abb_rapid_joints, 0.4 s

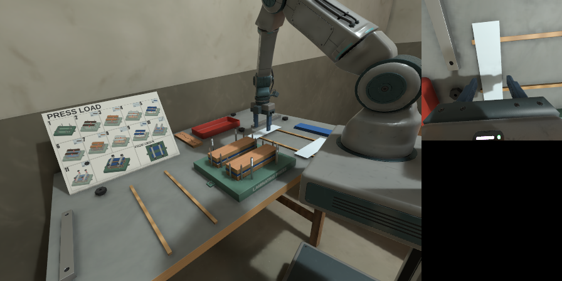R joints 6 44 -25 110 34 33 49, 489 -208 42, 0 0 -100, -98 22 0, 66. Torso joints 585. Base. Camera 61 612 404, 63 -65 -42, -75 -66 -10
MoveAbsJ [6.0,44.5,-25.4,110.5,33.6,32.7,48.9], vmax, fine, tool0;
g_MoveTo 66.2;
Set_torso [585.3];
Set_base [0.0,0.0,0.0];

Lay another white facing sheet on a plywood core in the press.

MoveAbsJ [7.6,47.3,-23.3,109.8,35.1,30.2,47.5], vmax, fine, tool0;
Set_base [0.1,0.0,0.0];
